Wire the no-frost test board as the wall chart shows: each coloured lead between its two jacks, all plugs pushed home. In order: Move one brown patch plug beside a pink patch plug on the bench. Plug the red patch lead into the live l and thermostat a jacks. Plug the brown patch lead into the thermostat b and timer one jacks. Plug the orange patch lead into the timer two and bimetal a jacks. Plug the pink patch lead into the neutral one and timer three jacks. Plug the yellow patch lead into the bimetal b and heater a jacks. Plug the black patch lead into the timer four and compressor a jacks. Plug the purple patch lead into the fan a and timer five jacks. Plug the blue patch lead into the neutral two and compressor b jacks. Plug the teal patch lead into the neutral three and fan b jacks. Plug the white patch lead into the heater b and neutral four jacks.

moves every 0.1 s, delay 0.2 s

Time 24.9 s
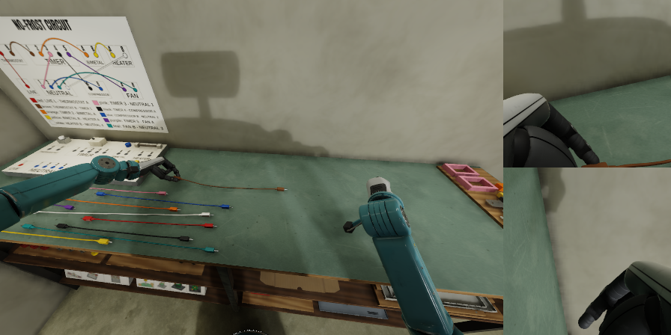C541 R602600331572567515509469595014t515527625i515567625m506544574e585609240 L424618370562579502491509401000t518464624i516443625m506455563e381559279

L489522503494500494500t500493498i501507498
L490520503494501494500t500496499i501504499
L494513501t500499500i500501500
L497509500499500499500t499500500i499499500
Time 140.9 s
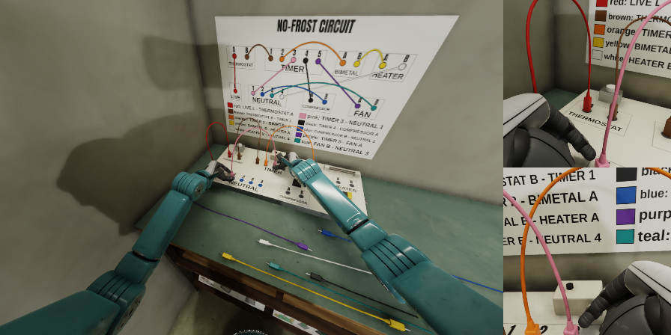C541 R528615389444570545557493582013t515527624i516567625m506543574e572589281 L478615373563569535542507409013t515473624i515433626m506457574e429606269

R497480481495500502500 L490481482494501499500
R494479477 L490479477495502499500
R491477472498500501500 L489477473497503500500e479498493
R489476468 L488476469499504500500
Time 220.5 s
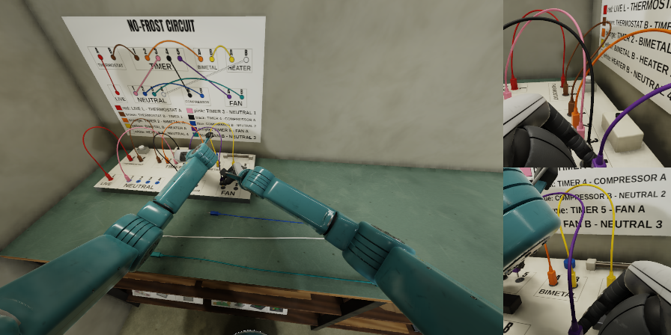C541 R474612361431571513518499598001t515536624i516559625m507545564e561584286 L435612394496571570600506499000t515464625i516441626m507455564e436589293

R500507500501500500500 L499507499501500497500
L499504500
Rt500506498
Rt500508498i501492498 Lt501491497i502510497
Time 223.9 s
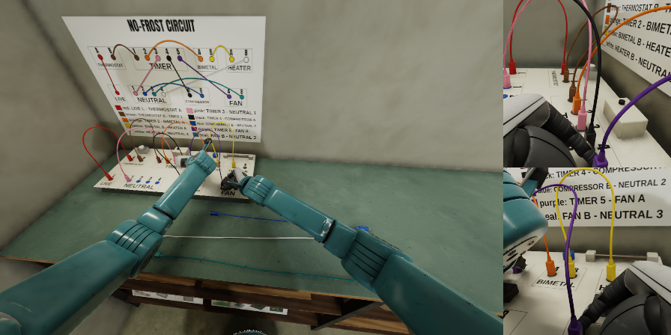C541 R474617360430570515518497598003t516535624i517562626m507545563e561587283 L435617394499569572600502499003t517466624i516439626m506455563e436591291

R501499500m500499507 L500499499t499501500
R505493499m500500502e508496503 L500493494m500500505
R510487498m499500502 L500487489
R510484496m499500502 L501483485m500500502
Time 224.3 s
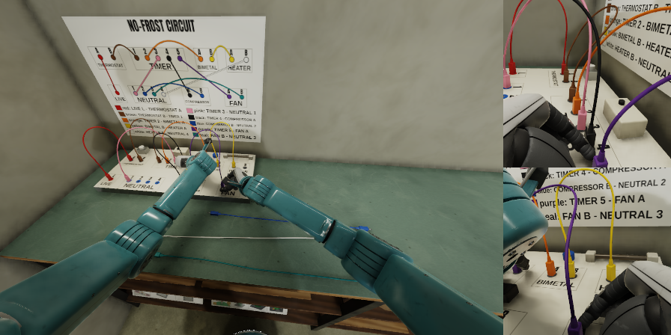C541 R474617360430570515518497598013t515527624i516567626m507543571e561587283 L435617394500569572600502499013t516473624i515432625m506457571e436591291

R508486494499500500500 L503482482499501499500e490506493
R505486492498500500500m500501502 L504480479498501498500
R502487490497500499500 L504479476498503499500m500499501
R500488488 L504479473498509499500
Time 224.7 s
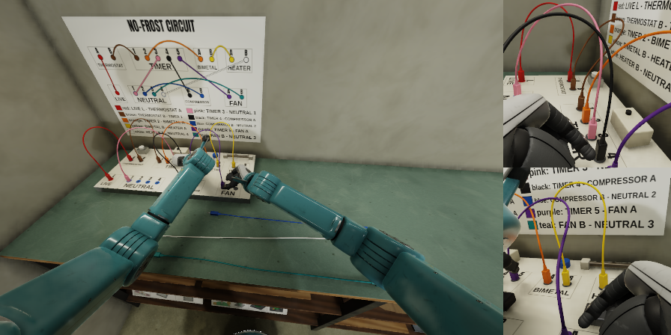C541 R478611359430570515518497598014t515526625i516567626m506543573e566586284 L435611388500569572600501499013t515473624i515432625m506457573e432594288

R499489486499500500500 L502480471499515500500
R499490485 L501481470500518500500
R498490485 L501484468500519500500e466506476
R498490485 L499489467500519500500
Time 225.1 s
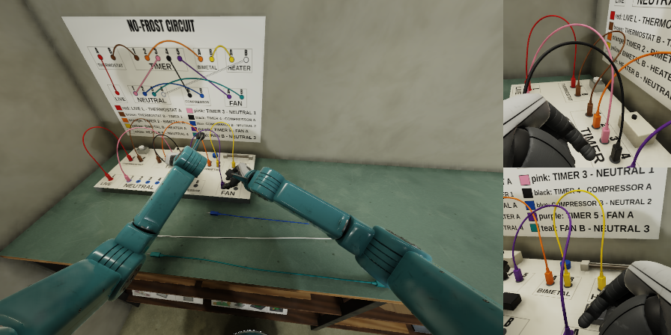C541 R479606354431571513518500598014t515526625i516567626m506543574e568586284 L437602377510571570599500487013t515473624i515433625m506456574e425598281

R498490485 L498493466500519500500
R498490485 L496496465499519500500
R499489485e503499500 L495499465499519500500
R499490485e503499500 L494501465500518500500
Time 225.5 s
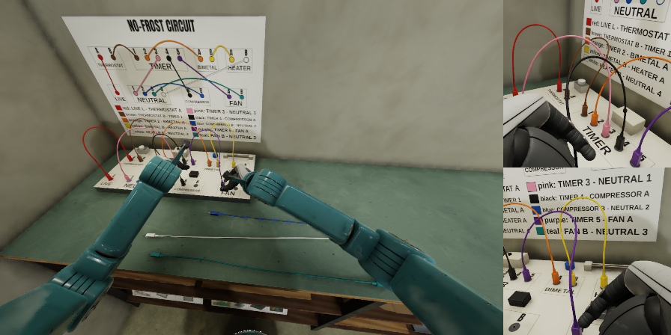C541 R478602348430571513518500598014t515526625i516567626m506543574e570587283 L437597363528570565592500461013t515473624i515433625m506456574e412600270

R498490484e502500500 L492501465500518500500
R498493483e501502499 L490500465500519500500
R498495483 L489500466500519499500
R498498483 L488500466499519499500
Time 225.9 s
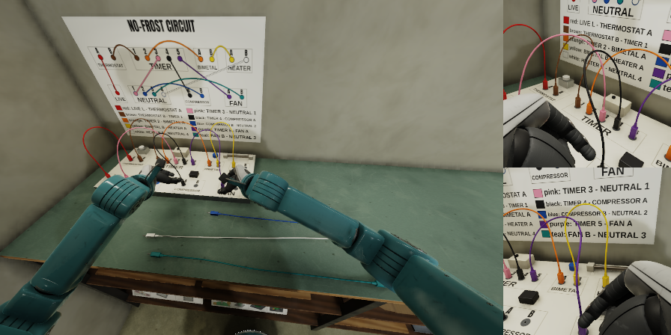C541 R477598341430571513518500598014t515526625i516567626m506543574e571587282 L436597348543571556579500439013t515473624i515433625m506456574e396598254

R502499483500500499500 L490500469499518501500e469466459
R521500488499500496500 L505499485499513505500e480476489
R541500494498501492500 L521500502499508508500
R554500499497501489500 L530499511498505511500
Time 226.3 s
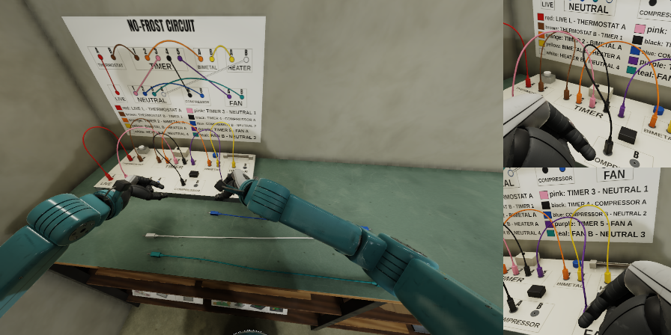C541 R477596334431571513518500598014t515526625i516567626m506543574e571588281 L432596334557571542560500420013t515473624i515433625m506456574e381586235

R555500499497500488500e540485498 L531499512498505512500
R554499498497500489500e540482496 L530499511498505512500
R554499498497500489500 L530501511498505511500
R554500498496501488500 L531500511498505512500
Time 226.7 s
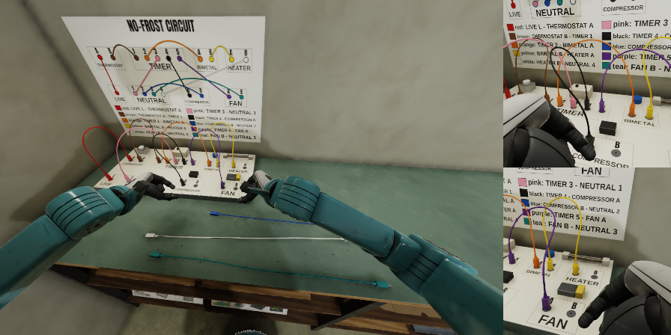C541 R497596332441580511519500598014t515526625i516567626m506543574e585585279 L442596335550579535551506414013t515473624i515433625m506456574e382585248

R554501497496501488500 L531500511498505512500
R554501496497500488500 L531500510498506512500
R554501497497500488500e534480484 L531501510498506512500
R554502497497501487500e531479484 L531502510498506513500
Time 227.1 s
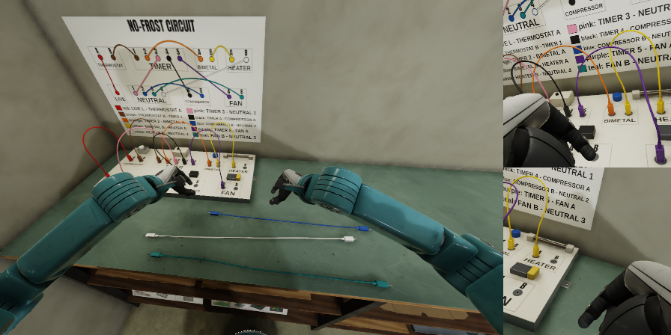C541 R520597331455589508520501598014t515526625i516567626m506543574e601578275 L454597340538588529543511411013t515473624i515433625m506456574e393590265

R553502496497501487500e528480482 L531502509498505513500
R553502495496501487500 L531502508498506513500
R553502495496501487500 L531502507498506513500
R553503494496501486500 L531503507498506514500
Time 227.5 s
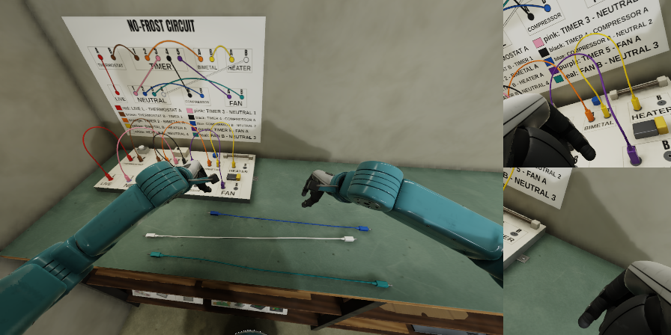C541 R543598329471596505521501598014t515526625i516567626m506543574e614570268 L466598344523594524533515407013t515473624i515433625m506456574e406591279

R553504493497501486500 L531504507498506514500
R553504492497501486500 L531504506498507515500
R552505491496501485500 L531505504498507515500
R552506490496501485500 L531506502498507515500
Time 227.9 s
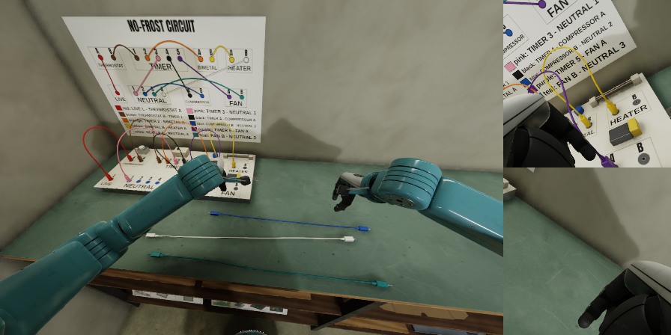C541 R566599327490600500523502597014t515526625i516567626m506543574e623564259 L478599347506598520522518404013t515473624i515433625m506456574e420589289

R551507489496501484500 L530506501498507516500e532488516
R550507488496501484500 L530506500498508517500e532486514
R549508487496501483500 L529507499497508517500
R546508487496501483500 L528508497497508517500
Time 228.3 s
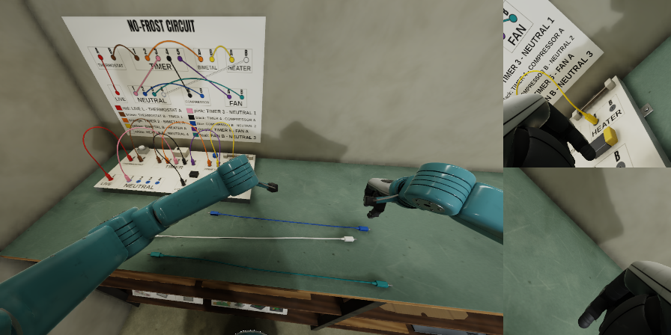C541 R588601322512599495525502597014t515526625i516567626m506543574e629558249 L490602348485597517508518402013t515473624i515433625m506456574e433584296

R543509485495501483500 L526509496498508517500
R540510485495501483500 L524509495498508517500
R537510484496501483500 L523511493497508517500
R532511484496501482500 L520511491497508517500e527485504
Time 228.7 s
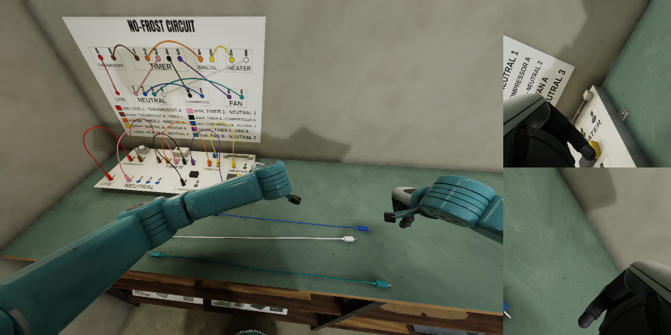C541 R609605316535593489526502596014t515526625i516567626m506543574e632554242 L501605347463591516492514401013t515473624i515433625m506456574e447580299

R527512484496501482500 L517512490497508518500e524480506
R522513485496501483500 L514512491497508518500e524479504
R520512486496501484500 L513512491497507516500e523482501
R512507491497501490500 L508507493498504510500e515489500
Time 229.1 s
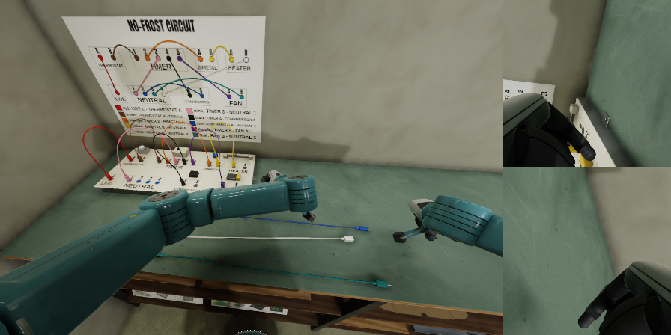C541 R623609310556581483528501596014t515526625i516567626m506543574e633554238 L509609343443580518478507403013t515473624i515433625m506456574e459574301

R504503497499500496500
L500500500
hold
hold
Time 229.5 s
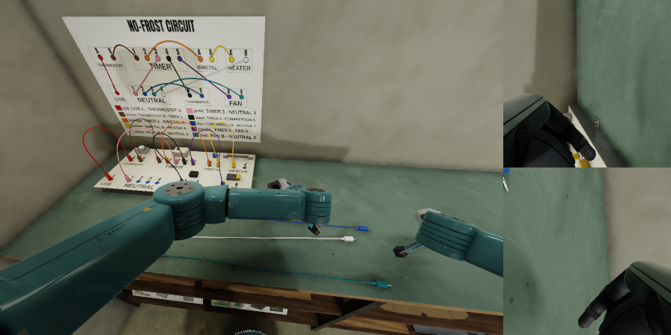C541 R629611306568571479529500596014t515526625i516567626m506543574e633556237 L512611341432570520472500404013t515473624i515433625m506456574e465569301

R500500500 B498504505
B493516518
B487530534
B482540546
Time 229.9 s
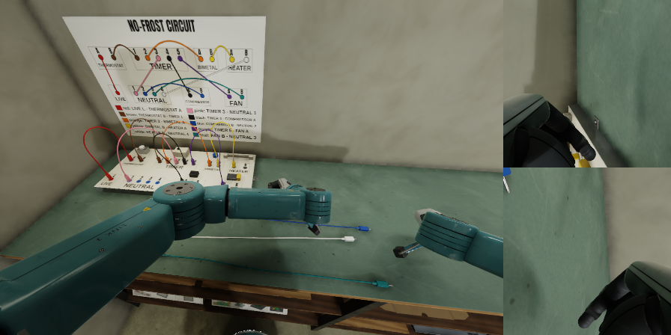C541 R629612306568571480529500596014t515526625i516567626m506543574e633556237 L512611341432570520472500404013t515473624i515433625m506456574e465569301

B481542549
B484535541
B490521525
hold
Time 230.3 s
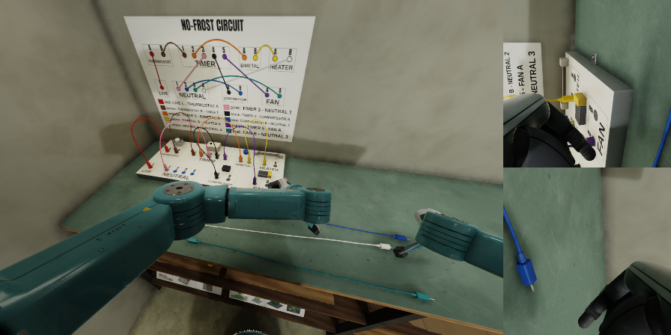C541 R629611306568571479529500596014t515526625i516567626m506543574e634556237 L512611341432571520472500404013t515473624i515433625m506456574e466569301

hold
hold
hold
hold
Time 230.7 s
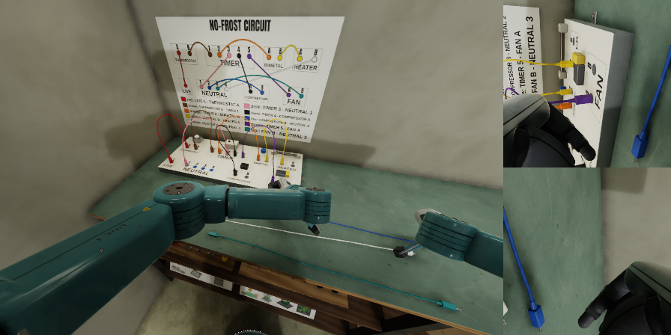C541 R629611306568571479529500596014t515526625i516567626m506543574e633556237 L512611341432571520471500404013t515473624i515433625m506456574e465569301

hold
hold
hold
Re499508496
